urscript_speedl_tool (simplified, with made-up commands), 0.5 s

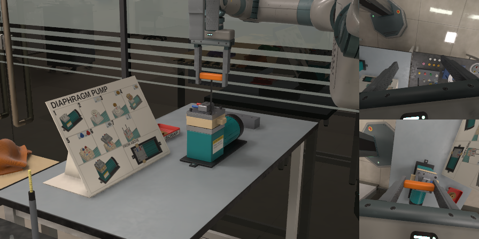R 102 357 1564, -1 100 0, -90 -1 43, 79. L 46 108 903, 0 100 0, -25 0 -97, 128. Base. Camera 640, 0 30 96, 100 0 0

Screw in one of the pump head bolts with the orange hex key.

right: speedl(in_tool([0.000, 0.001, 0.000, 0.00, 0.01, 2.01]), a=5)
right: rq_move(117)
left: speedl(in_tool([0.000, 0.000, 0.000, 0.00, 0.00, 0.00]), a=5)
left: rq_move(0)
set_base([0.000, 0.000, 0.000])
